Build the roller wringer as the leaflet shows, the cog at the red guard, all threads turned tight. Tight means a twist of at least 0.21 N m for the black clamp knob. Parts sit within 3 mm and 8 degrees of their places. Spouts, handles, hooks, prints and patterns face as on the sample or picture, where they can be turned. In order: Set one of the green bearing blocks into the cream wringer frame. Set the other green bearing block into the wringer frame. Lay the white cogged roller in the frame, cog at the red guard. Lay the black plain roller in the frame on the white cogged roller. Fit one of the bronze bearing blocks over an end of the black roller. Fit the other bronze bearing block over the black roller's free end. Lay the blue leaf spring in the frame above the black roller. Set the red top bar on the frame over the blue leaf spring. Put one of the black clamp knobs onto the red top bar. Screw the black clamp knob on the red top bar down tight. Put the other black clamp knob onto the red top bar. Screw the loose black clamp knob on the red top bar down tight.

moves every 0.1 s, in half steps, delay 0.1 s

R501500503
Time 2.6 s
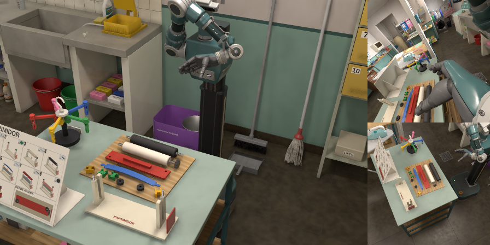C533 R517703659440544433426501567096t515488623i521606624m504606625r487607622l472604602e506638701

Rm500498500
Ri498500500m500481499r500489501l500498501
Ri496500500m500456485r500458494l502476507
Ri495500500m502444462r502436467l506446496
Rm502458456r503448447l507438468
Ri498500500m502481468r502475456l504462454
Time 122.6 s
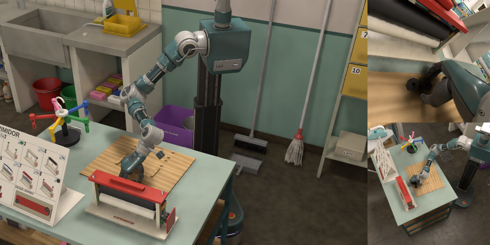C533 R456784570499600501414500450045t515517624i524577625m506576626r490540566l479539560e452735661

hold
Rt500503500i499498500m500497500
Rt500505500i499495500m500495500
Rt500505500m500495500
Rt500505500i500496500m500495500
Rt500504500i500496500m500495500
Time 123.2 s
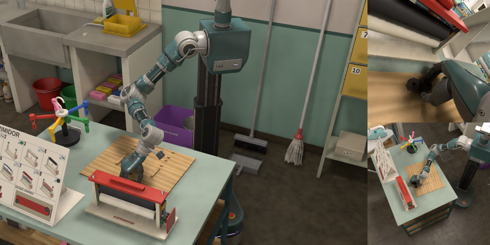C533 R456785570499600501414500450035t515522625i523572625m506571626r490540566l479539560e452735661

Rt500504500i500496500m500495500
Rt500505500i500496500m500495500
Rt500505500i500496500m500495500
Rt500500499i500496501m500499500
Rt500502499i500501500m500498499
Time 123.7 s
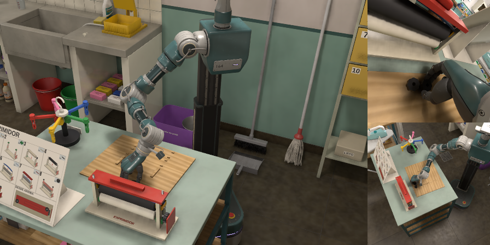C533 R456784570499600501414500450026t515526625i523567625m506566626r490540566l479539560e452735661

Rt501508498i500499499m500496498l500500499
Rt501514497i500496498m500494497r500500497l500500497
Rt501516496i499493498m500493497
Rr500500497l501500497
Rm500493498r500500497l501501497
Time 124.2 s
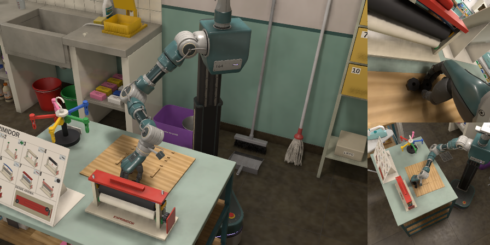C533 R456785570499600501414500450023t515528624i524567625m506565625r490540563l479539557e452735661

hold
Rr500500497l500500498
R501496503r500500497l500500498
R501482503
R502462501501498503500
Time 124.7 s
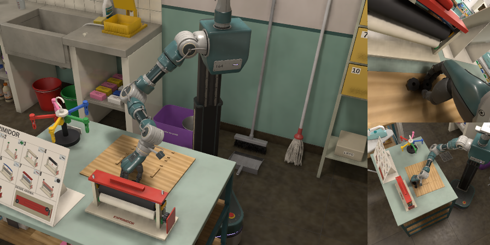C533 R456784570499600501414500450023t515528624i524567625m506565625r490540559l479540553e452735661

R498438499502490505500r500501498l500501498
R493420496504482508500e466456488
R484410490507476511500
R475406481506472513500r499501499l500501499
R465412473506470513500
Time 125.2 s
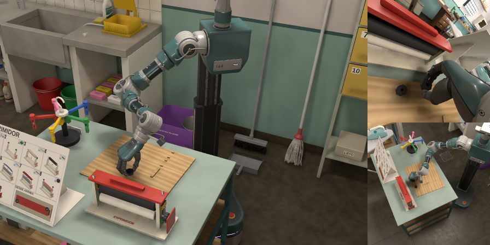C533 R453765567492600504422496437023t515528624i524567625m506565625r491541557l479541551e446726659

R457418466504470512500
R450424462502472507500r500502499
R445430458499476502500
R440436452497480497500
R439442450497480490500
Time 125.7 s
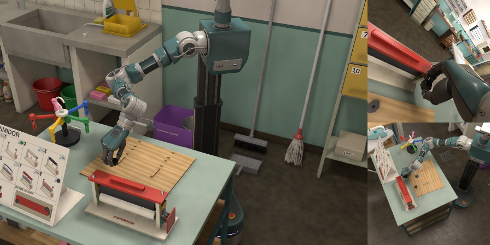C533 R439745556485599504441494420023t515528624i524567625m506565625r490543556l478542551e439712654

R440450448496482486500
R442460448497484484500
R455480457496484486500
R472500471497486490500
R486516487498490495500
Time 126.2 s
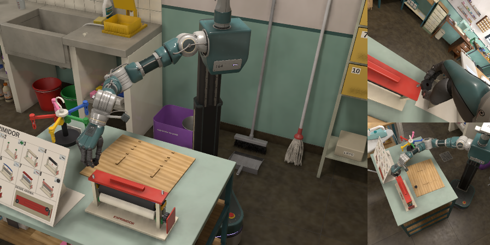C533 R425735542497600501454499411023t515528624i524567625m506565625r490543555l478542551e439706646

R495520496499494497500
R501516503500496500500
hold
Rt502513497
hold
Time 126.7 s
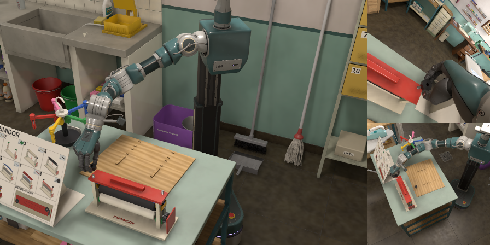C533 R423739541499600501458500409023t515528624i524567625m506565625r490543555l478542551e440707644

R503500503
R503510503
R506520502
R506522502499500502500
R503520503
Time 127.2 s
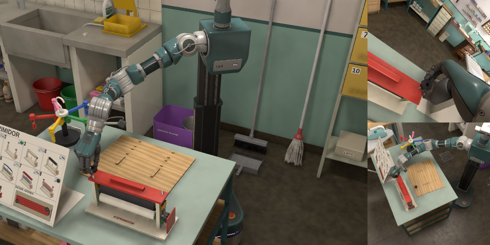C533 R424742541499600500458500409023t515528624i524567625m506565625r490543555l478542551e441708645

R503516503
R503512503
R503512503
R501514504
R501514504
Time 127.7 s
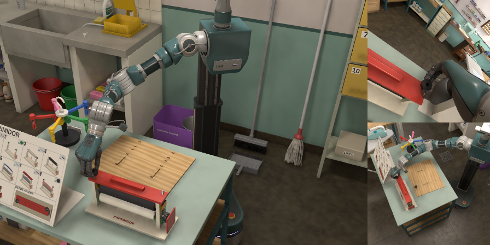C533 R424745541498600500458499409023t515528624i524567625m506564625r490543555l478542551e441710645

hold
hold
hold
hold
R503496503
hold
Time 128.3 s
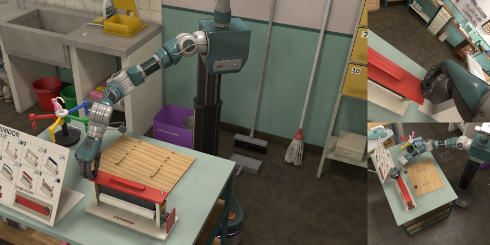C533 R423747541498600500458499409023t515528624i524567625m506565626r490543555l478542551e441710645

hold
Rt501511497
Rt500505499i500497499m500497499
Rt500499500i500501500m500501500
Rt500499500
Rt500498500i500502500m500502500
R503498503t500498500i500502500m500502500
Rt500495500i500505500m500505500
Rt500494500i500506500m500509499r500499502l500499501
Ri500504500r500498506l500498505
Rt500497500i500501500m500503499r500498505l500498504
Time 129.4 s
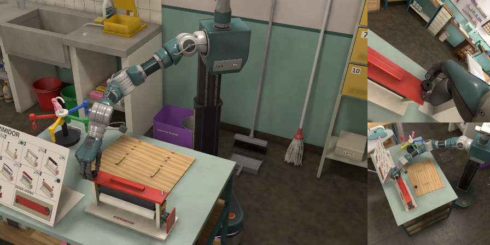C533 R424747541498600500458499409037t515522624i524574625m506573626r490542557l478541551e442710645

Rr500498507l501499506
R498498495m500499500
R493498483r500500504l501500504
R501498477r500500502
R513498479
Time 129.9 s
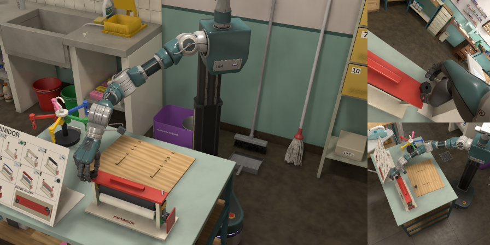C533 R423747538498600500458500409043t514517624i524574625m506575625r490540565l479539559e443711643

R515498475r500500501
R506498470t503507500
R491498470t503510499
R475498474t501513499
R465498492t498513499
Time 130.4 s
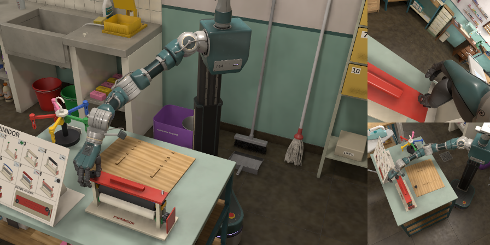C533 R424747531498600501458500409045t519515625i524574625m506575625r490540566l479539559e448711635

R461498514t496509499
R470498532t495504499
R486498542t494498500
R505498540t495494501
R522500533t496490502
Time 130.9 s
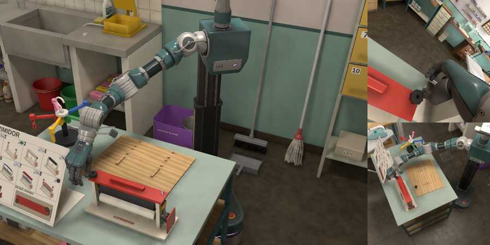C533 R416747535498600500458499409029t515531622i524574625m506575625r490540566l479539559e446710637

R531502521t499488502
R535500510t501488502
R534500495t504491501
R529500484t506495500
R519498475t508499500
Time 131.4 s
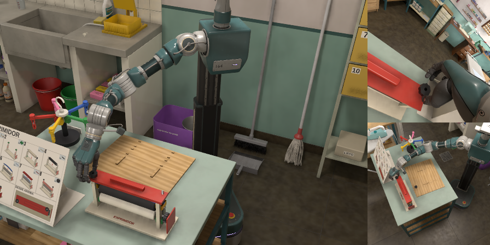C533 R423747537498600500458499409046t509514624i524574625m506575625r490540566l479539559e444711642

R506498470t508503500
R491498471t506507500
R476496477t503510500
R467496493t500512500
R462498512t497511499
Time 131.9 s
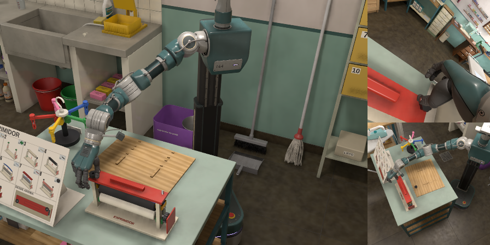C533 R422747530499600500458500409045t522514625i524574625m506575625r490540566l479539559e449711633

R469498529t494507499
R483500543t492501500
R504502544t491495501
R521502537t493490502
R533502522t496487502
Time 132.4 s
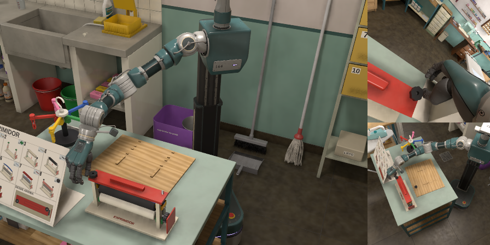C533 R417747537498600500458499409030t513530623i524574625m506575625r490540566l479539559e444710639

R535500508t499488501
R534500495t503490501
R529500484t506494501
R517498474t508498501
R506496470t508503500
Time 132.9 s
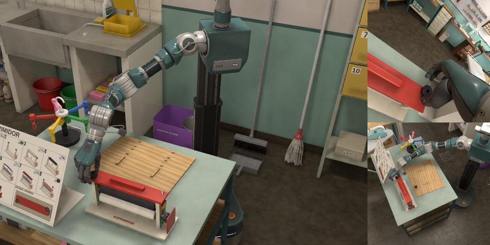C533 R424748536498600500458500409049t510511624i524574625m506575625r490540566l479539559e444712640

R493498470t506508500
R477498475t503511500
R465498492t500512499
R460496512t497510499
R468498531t495506499
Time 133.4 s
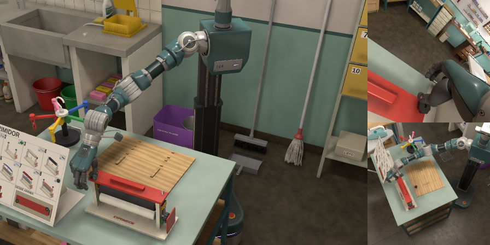C533 R420748529499600500458500409040t522520624i524574625m506575625r490540566l479539559e449711632

R485500544t493501500
R504500544t492495501
R521500537t494489502
R533502522t497487502
R535500508t500487502
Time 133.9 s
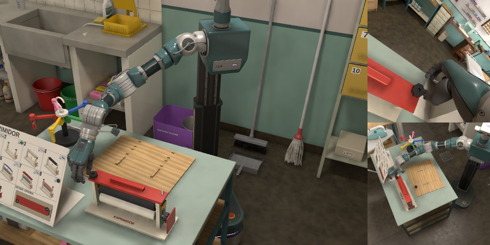C533 R418747538498600500458499409034t511526623i524574625m506575625r490540566l479539559e444710641

R532500494t503490501
R527500484t506495501
R517498476t508499500
R508496471t508504500
R493498470t506508500
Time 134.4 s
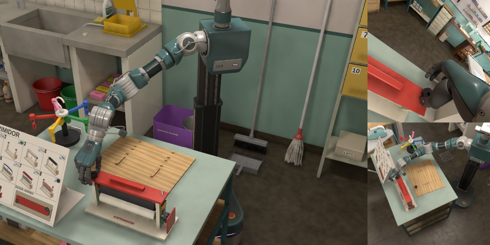C533 R425748534498600501458500409051t513509625i524574625m506575625r490540566l479539559e446712639

R477498475t503511500
R465498492t500512500
R460498512t497510499
R468498531t495506499
R485498544t493501500
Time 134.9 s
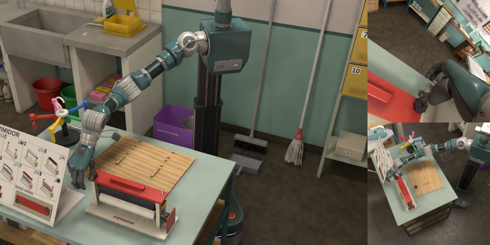C533 R418748530499600500458500409035t522525624i524574625m506575625r490540566l479539559e449710632

R505500542t492495501
R522500535t494490501e480498533
R532502524t497488502
R535500510t500488501
R527498503t504490501
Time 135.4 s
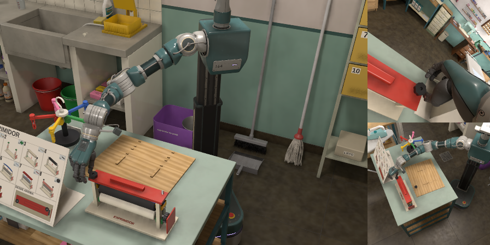C533 R420748539498600500458499409038t509522624i524574625m506575625r490540566l479539559e443710642

Rt506494501
Rt507498501
R501498503t505501500
Rt502504500
Rt501505500
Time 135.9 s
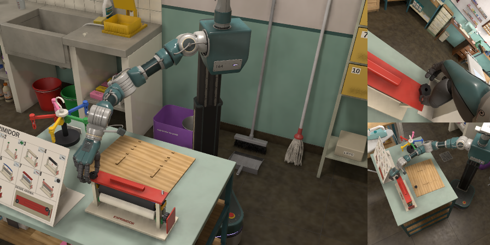C533 R423748538498600500458499409046t515514625i524574625m506575625r490540566l479539559e443710642

Rt500506500
R501498504t500506499
Rt500507499
hold
Rt499507499
hold
R502496501t499508499
R504496495
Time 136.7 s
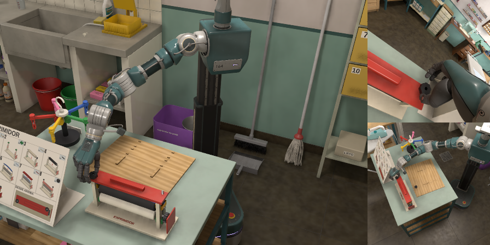C533 R422748538498600500458500409043t516517624i524574625m506575625r490540566l479539559e443710642

R505496491t499508499
R508496490t500509499
R508496490t501511499
R506496487t502513499
R505496487t503515499
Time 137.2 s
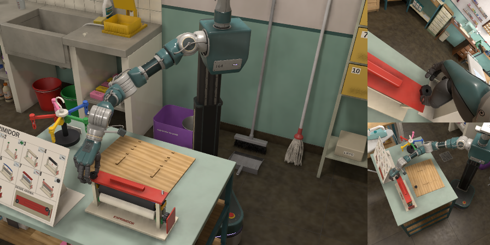C533 R423748537498600501458500409046t513514625i524574625m506575625r490540566l479539559e444711640

R503496486t502517498
R500498487t501518498
R498498489t499518497
R493498489t498517497
R491496490t497516497
